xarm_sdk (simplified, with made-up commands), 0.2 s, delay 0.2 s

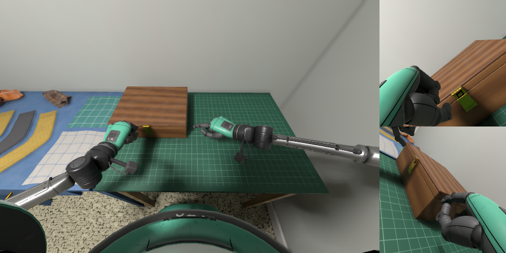R 423 -76 82, 27 36 -89, 53 72 45, 0, tips 33 78 94, 29 110 122, 5 40 64, -10 38 59, -22 38 55. L 401 217 124, 54 -6 -84, -83 11 -55, 0, tips 18 -44 121, 20 -42 64, 5 -40 64, -10 -38 59, -22 -38 55. Base. Head 0 48. Camera 109 0 545, 61 0 -79, 0 -100 0
right.set_servo_cartesian([423.0, -76.4, 82.0, 153.2, 0.0, 143.6])
right.set_gripper_position(0)
right.move_thumb(33.1, 77.8, 94.0)
right.move_index(29.3, 109.5, 121.8)
right.move_middle(5.3, 40.5, 63.7)
right.move_ring(-9.8, 37.7, 58.5)
right.move_little(-22.2, 37.6, 54.8)
left.set_servo_cartesian([401.0, 216.6, 124.0, -146.7, 0.6, -97.5])
left.set_gripper_position(0)
left.move_thumb(17.6, -43.9, 121.2)
left.move_index(20.3, -42.2, 63.6)
left.move_middle(5.4, -39.9, 64.2)
left.move_ring(-9.8, -37.6, 58.9)
left.move_little(-21.8, -37.7, 54.5)
base.move(0.0, 0.0, 0.0)
head.move(0.0, 48.1)

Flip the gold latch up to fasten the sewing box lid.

right.set_servo_cartesian([423.4, -76.4, 81.9, 153.2, 0.1, 143.6])
right.move_thumb(33.3, 77.9, 94.8)
right.move_middle(5.3, 40.5, 63.6)
right.move_ring(-9.8, 37.9, 58.4)
right.move_little(-22.0, 37.6, 54.7)
left.set_servo_cartesian([401.5, 216.7, 123.7, -146.7, 0.6, -97.4])
left.move_thumb(16.8, -44.2, 121.1)
left.move_index(20.3, -42.3, 63.6)
left.move_middle(5.5, -39.9, 64.1)
left.move_ring(-10.3, -37.5, 58.5)
left.move_little(-21.9, -37.3, 55.0)
base.move(-46.2, 0.0, 0.0)
